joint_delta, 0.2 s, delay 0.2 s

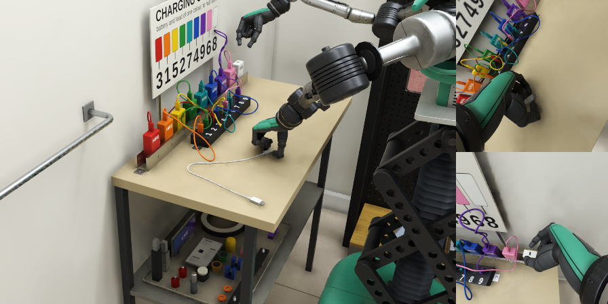R joints 47 33 -23 68 60 -59 25, 662 -249 159, 5 57 -82, 99 -16 -5, 12, tips 15 27 125, 15 66 126, 7 43 74, -10 40 66, -22 39 60. L joints 81 55 -120 115 19 -40 69, 418 152 -3, 4 8 -100, -87 49 0, 12, tips 17 -28 106, 18 -66 108, 6 -43 74, -10 -41 66, -21 -39 60. Torso joints 309. Base. Camera 28 1398 744, 33 -80 -50, -92 -40 4

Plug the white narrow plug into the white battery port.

R500500500500500500500499t500500500i500499500m500500500r500500500l500500500 L487505507499474503513501t500500500i500500500m500500500r500500500l500500500 B500500500
